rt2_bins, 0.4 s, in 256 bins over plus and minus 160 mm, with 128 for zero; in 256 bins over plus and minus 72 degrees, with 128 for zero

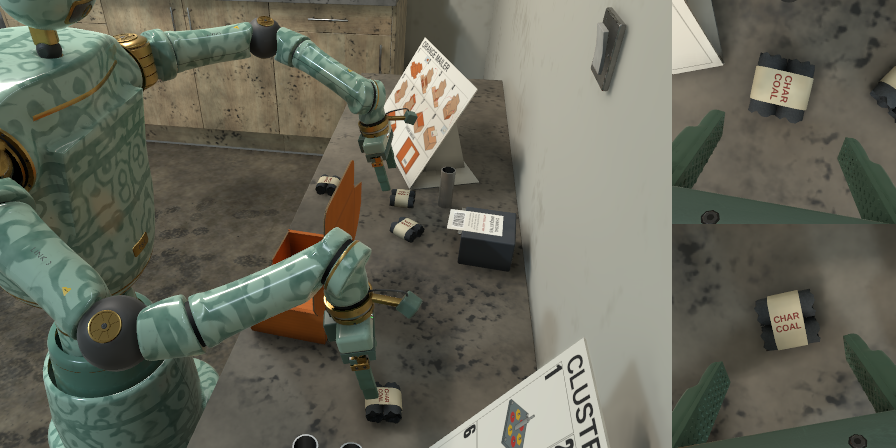R 646 -240 99, 21 3 -98, 13 -99 -1, 88. L 626 358 88, 27 5 -96, -7 -99 -7, 88. Base. Camera 694 -790 758, -14 80 -58, 99 16 -2

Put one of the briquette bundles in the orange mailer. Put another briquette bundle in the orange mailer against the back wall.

0 144 127 92 128 128 127 58 155 134 96 128 128 128 59 128 128 128
